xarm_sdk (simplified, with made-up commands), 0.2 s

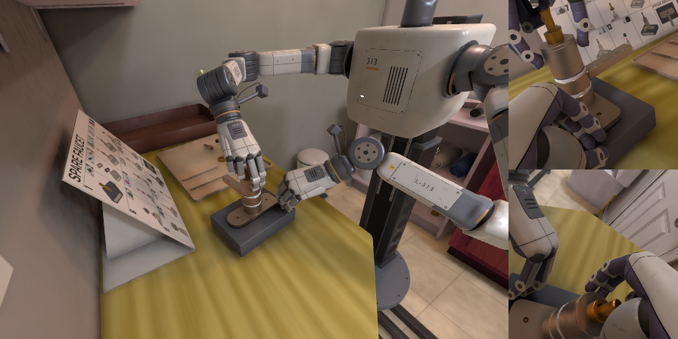R 574 1 1001, -2 0 -100, 10 99 -1, 50, tips 15 14 124, 24 80 126, 6 79 126, -10 41 66, -21 39 60. L 479 20 913, 14 -43 -89, -95 21 -25, 5, tips 15 -37 124, 21 -57 125, 4 -57 126, -13 -57 122, -28 -59 109. Base. Camera 781 407 1314, -40 -74 -54, -86 51 -6
right.set_servo_cartesian([574.3, 1.3, 1001.1, -179.6, -1.2, 174.2])
right.set_gripper_position(447)
right.move_thumb(14.9, 13.9, 124.4)
right.move_index(23.8, 79.5, 125.6)
right.move_middle(6.2, 79.2, 125.7)
right.move_ring(-9.8, 40.7, 66.4)
right.move_little(-21.2, 38.9, 59.7)
left.set_servo_cartesian([479.1, 20.3, 913.2, -164.4, -22.5, -108.5])
left.set_gripper_position(41)
left.move_thumb(15.0, -37.2, 124.1)
left.move_index(20.8, -56.9, 125.5)
left.move_middle(4.1, -56.7, 125.6)
left.move_ring(-13.0, -56.8, 122.1)
left.move_little(-27.8, -59.5, 109.2)
base.move(0.0, 0.0, 0.0)

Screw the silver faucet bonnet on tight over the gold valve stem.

right.set_servo_cartesian([575.9, 2.1, 1000.0, -180.1, -1.0, 201.9])
right.set_gripper_position(444)
right.move_thumb(14.8, 14.2, 124.4)
right.move_index(23.7, 79.4, 125.6)
right.move_middle(6.2, 79.6, 125.7)
right.move_ring(-9.9, 40.8, 65.8)
right.move_little(-20.9, 38.8, 59.8)
left.set_servo_cartesian([479.1, 21.3, 902.6, -165.8, -23.1, -108.0])
left.set_gripper_position(43)
left.move_thumb(15.0, -37.3, 124.8)
left.move_index(20.7, -57.3, 125.8)
left.move_middle(4.1, -57.2, 125.8)
left.move_ring(-13.9, -59.7, 123.8)
left.move_little(-27.8, -59.4, 109.2)
